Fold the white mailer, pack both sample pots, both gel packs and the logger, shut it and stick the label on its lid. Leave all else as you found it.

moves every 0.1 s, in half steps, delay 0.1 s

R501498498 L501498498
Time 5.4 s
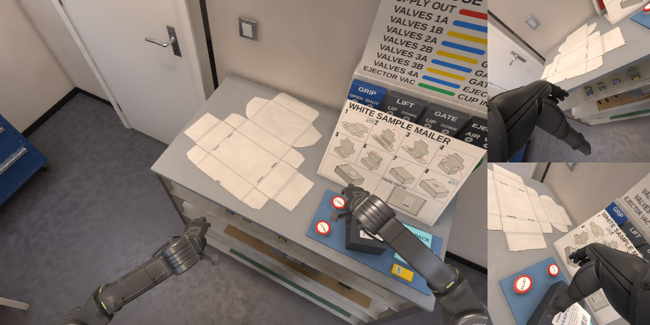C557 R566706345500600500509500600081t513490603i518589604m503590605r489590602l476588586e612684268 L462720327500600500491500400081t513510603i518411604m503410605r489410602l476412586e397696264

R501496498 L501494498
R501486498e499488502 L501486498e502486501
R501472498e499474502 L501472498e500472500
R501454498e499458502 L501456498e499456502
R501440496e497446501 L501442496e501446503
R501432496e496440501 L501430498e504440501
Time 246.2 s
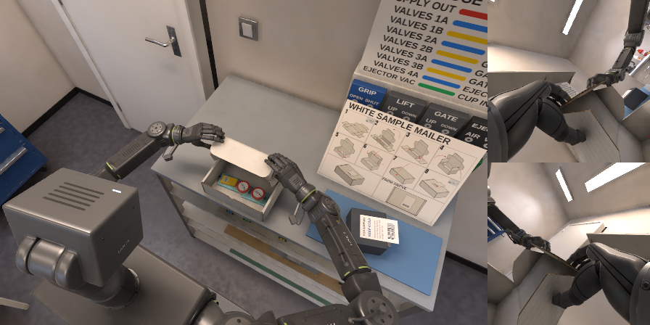C557 R514704377450548572459414530060t512504604i517575605m503576605r489575602l477574592e560685270 L468704403587549494453586520060t512496605i518424605m503423605r489424602l477424591e370704358

R477532464512486491500 L480534461513514494500
R478536466512486491500i500499499m500496500r500499501 L481538463512514496500t501495500r501501500
R480538467510488491500i501500500m500495500 L483540466512514496500t500499500i500502500
R486532476507490494500i500501500 L488534474511510498500t500502500i499500500r501501500
Rm499494500r501497500 Lt500503500i500499500m500504501
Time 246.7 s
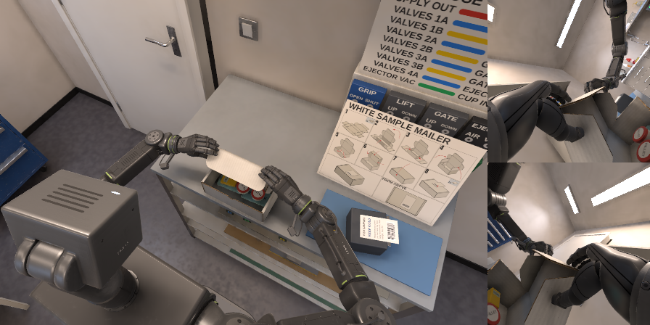C557 R509709369446545572453414518060t512504604i518574605m504578605r489577602l477574592e559688267 L464709395589545490460586531053t513490605i518427605m504422604r489424602l477428592e370709353

R495512496m499494500 Lt500503500i500499500
R497504497 Lt500503500
Lm500502500
Rt501501501m500495500r500499500 Li500499500
hold
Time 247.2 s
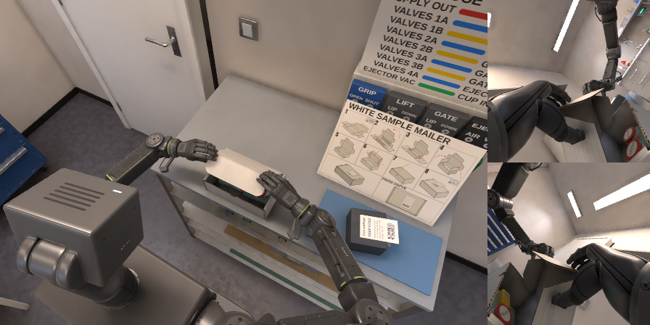C557 R508712368445544571451414515059t512503604i517575605m503575605r490575602l477574592e558689266 L463712393589545489461585535057t512494605i518427605m504423605r490424602l477428592e370710352

L498498499497500501500t501501500
R500502500t501502500 L489490502492490505500
R500504500501500498500t500502500i500498500m500497500l500499500 L478482507483480511500
Rt500506500i500495500l500496500 L477478504480472518500t500501500
Rm500497500l500497500 L487478502478470524500l500496499
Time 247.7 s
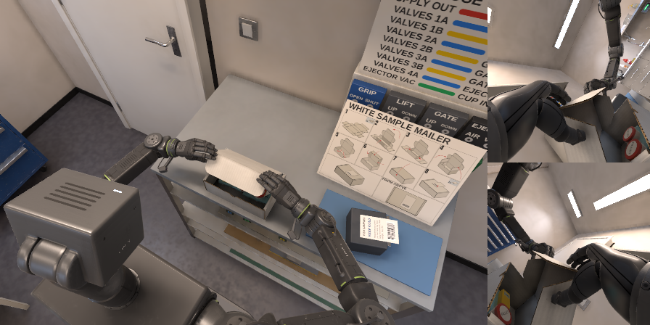C557 R508712368445544571451414515058t513505605i517574605m504575605r490575602l477573592e558689266 L462711394588547491458585530058t513495605i518426605m504424605r490425602l477428592e367709351

R500504500499498497500t500504500l499500499 L499480497481470529500m500501500l500497500
Rt500504500i500497500m500495500l499500498 L506484496480472531500e444438518
R501506503 L510484495479472533500l500499500e449426528
Rt500501500i500499500 L510486495481472534500l500499500e455414537
R501506503501500498500t500499500 L510486495481470534500e463402544
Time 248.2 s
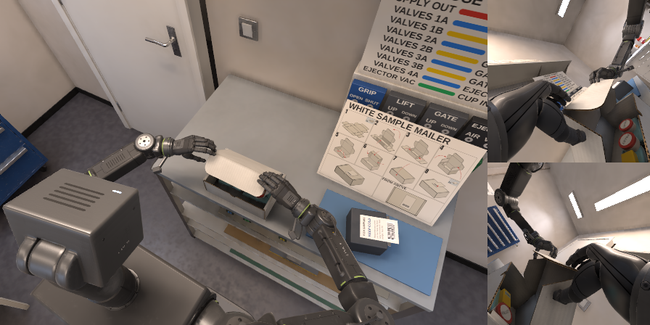C557 R508712367444544570450415514051t513509605i518570605m504576605r489575602l477567592e558689267 L461708394578563500438578508058t513496605i518426605m504425605r490425602l477425592e356700352

R500506500t500497500i500501500m500496500 L510486495481470534500l500499500
L510486495481470534500
R500506500 L508484495482472532500
R500506500500498500500t500498500r500499500 L508484495482472532500e503404544
Rr500499500 L508484496480470531500
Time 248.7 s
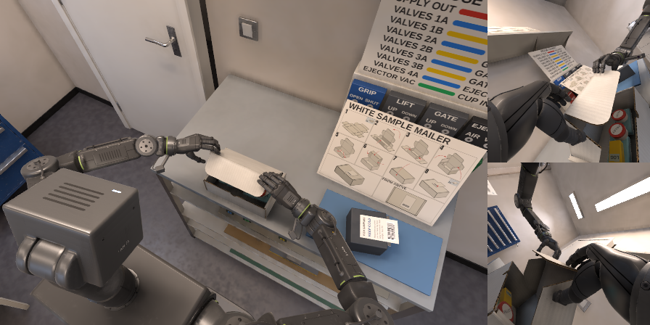C557 R509713368445544571449415513054t512507605i518571605m504576605r489575602l477568591e558689267 L463707394560580504421560485058t513496605i518426605m504425605r490425602l477424591e351679362

R500506500499498497500r500499500 L511486498480468531500
R501506503 L516490497478466530500
Rr500499500 L520500492478466526500
R501506503 L524510487477464523500
R501504503500500500500 L528516482475464523500
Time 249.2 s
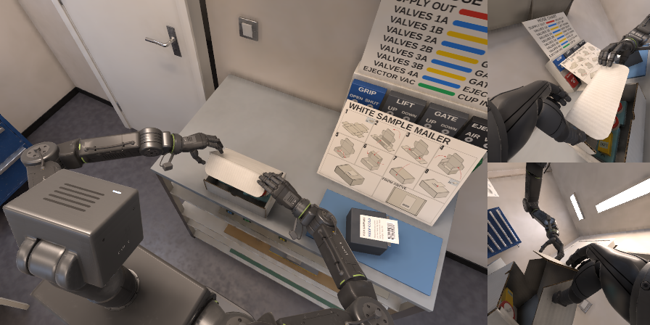C557 R509713368444544570448415512056t512506605i518571605m504576605r489575602l477568591e558689268 L465705392541591502416539462058t513496605i518426605m504425605r490425602l477424591e354673367

R500504500 L529518479475464523500
L530518477475464521500
L531522479478466520500
L533536491487478512500
L533550503499492502500
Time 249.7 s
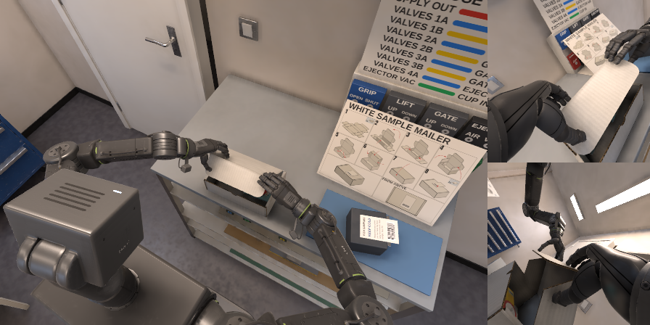C557 R509714368444544570449415512056t512505605i518571605m504576605r489575602l477568591e558689268 L470709388528596494424518437058t513496605i518425605m504425605r490425602l477424591e365680372

L525548507505502498500
Lt500498500
Rm499500500 Lm499500500
R501498498501498498500 Lt500496500
R501498498t500499499i500503500m500503500r500501500l500503501 Lt501495500
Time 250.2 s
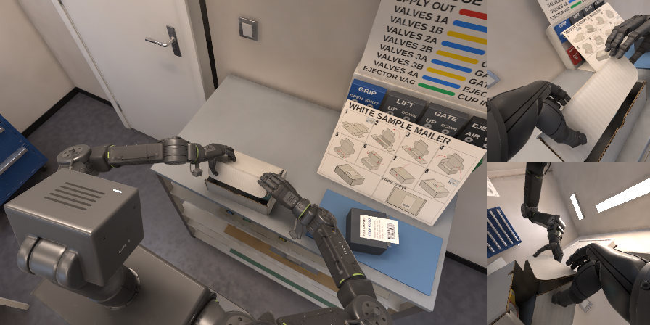C557 R509715368444544570448415512054t512505605i518571605m504572605r489574602l477568591e558689268 L475716389527596495426518435062t512499604i518425605m504425605r490425602l477424591e370684372

Rl500508500 Li500502501
R500498500500500500500i500503500 Lt501494501
hold
Lt501494501
R498500499
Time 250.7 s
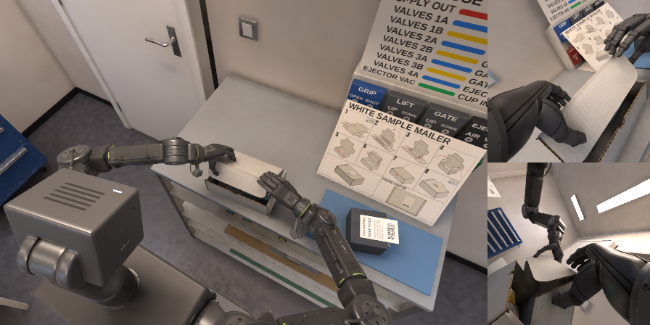C557 R509714368444545570448416512059t512503604i518574605m504574605r489575602l477576591e558689268 L475716389528596495426518435060t512498604i518425606m503425605r490425602l477424591e370684372

Lt501494500
R498500499 Li500503500
Rt500501501
Lt500495500
R498498499
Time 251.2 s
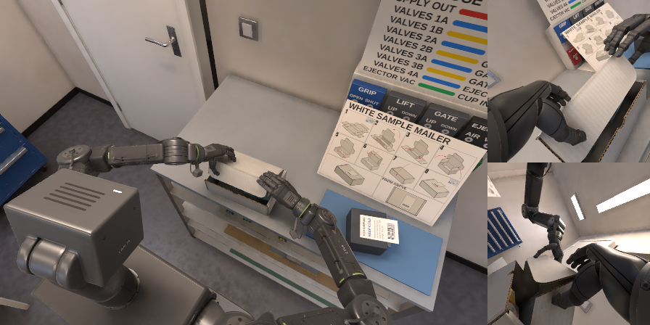C557 R509714368444545570448415512059t512503604i518575605m504574605r489575602l477576591e558689269 L475716389528596495426518435058t513496604i518425606m503425605r490425602l477424591e370684372

hold
Rt501501500
hold
R514498492500498500500 L499512497506498496500
R534496483503492499500 L497526497514494486500t499495500
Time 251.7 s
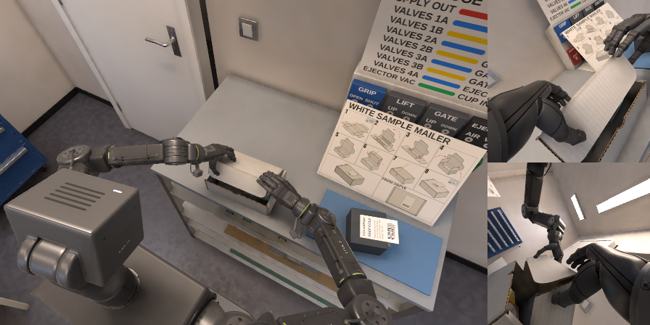C557 R509714368444545570448416512058t513504605i518575605m504574605r489575602l477576591e558689269 L475716389528596495426518435058t513496604i518425605m503425605r490425602l477424591e370684372

R556490474500490500500 L495540492521494478500
R572484471496492501500 L492546486524496475500i500502500
R581476472488500504500t499500500 L490544481
R585464476478508509500 L487536476505498493500m501500500
R589456479472516511500 L489526477491494507500t501497500e503504499
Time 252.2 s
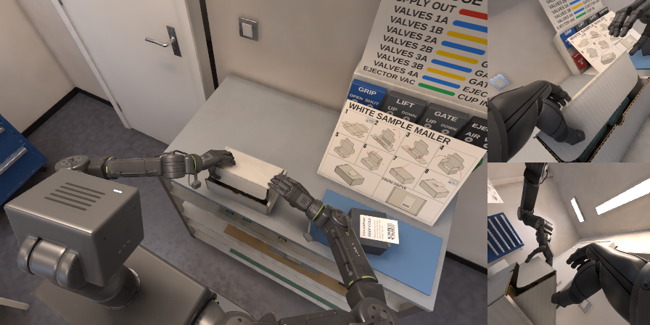C557 R519712364441546567448416511058t513504605i518575605m504574605r489575602l477576591e560685266 L475722388539592507432534435057t512495604i518426605m503425605r490425602l477424591e366691367

R590452482467518514500 L493516478479488518500
R590452482467520514500 L496510477473488522500t500498501m500503501
R588450481467520514500 L496512477473488522500t500501500m500504500
R570458483474518512500 L493520478479494518500t500503500m500505500
R543472488 L492528482484498513500t500503500i500499500m500506500
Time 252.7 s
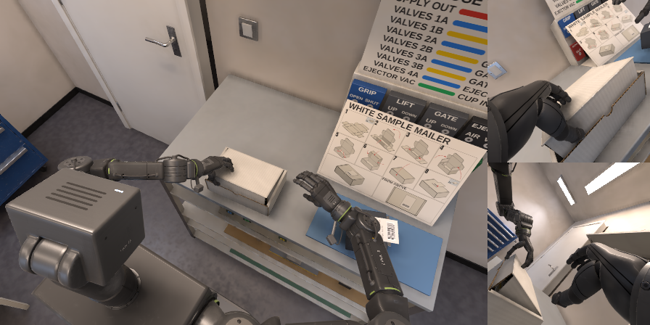C557 R537704361444554563458416535058t512504605i518575605m504574605r489575602l477576591e564676258 L473726384531595499434520428056t513493605i518427605m503422606r490425602l477424591e368691368

R519486494492506504500 L492534486
L493538491496502505500i500498500m500505500
L495532496
hold
L497512497
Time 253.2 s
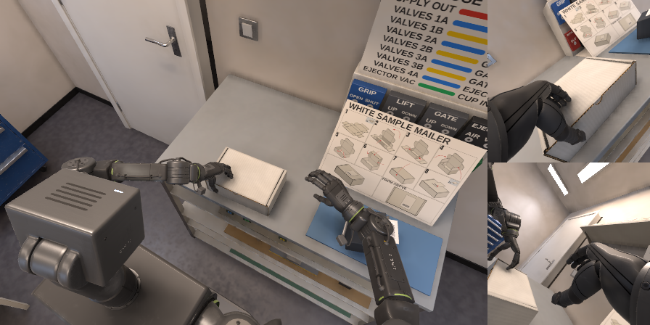C557 R543701359445557561462418543058t512504605i518575605m504574605r489575602l477576591e565673255 L472732382525597493433512426057t512496605i518426605m504426605r490425602l477424591e369693368

hold
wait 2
Lm499502501r499501501
hold
R496500501
Lr499502501
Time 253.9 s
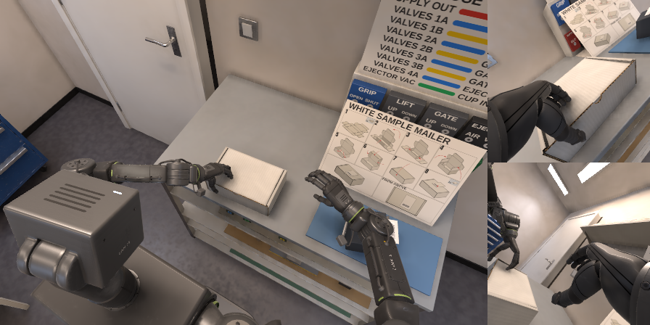C557 R543701359445557562462418543058t512504605i518575605m504574605r489575602l477576591e565673255 L472732382525597494433513427058t512496605i518425605m504426605r490424602l477424591e369693367

hold
Lm499502502
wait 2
L498508499t500501500m500503501r500501500l500501500
L498498499t500496500i500506500m500507500r500506500l500506500
L498486499t500490500i500511500m500511500r500511500
L497470501m500507500r500511500l500505500
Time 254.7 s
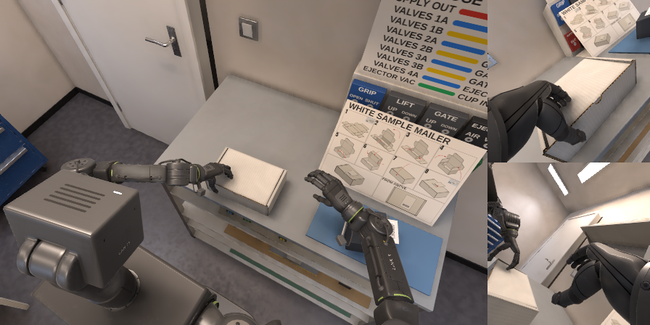C557 R542701359445557562462418543058t512504605i518575605m504574605r489575602l477576591e565673255 L472732382525597494433513427056t512495605i518427605m503426605r489425603l477426592e369693367

L496454505500504500500t500497500i500505500m500505500r500505499l500505500
L492440521509512499500t500497500m500502500r500502499
L488432538518522498500i500502500r500501500
L485428552522528497500t501488498i500507499m500504499
L484428560527532497500t500498500i500501500m500501500
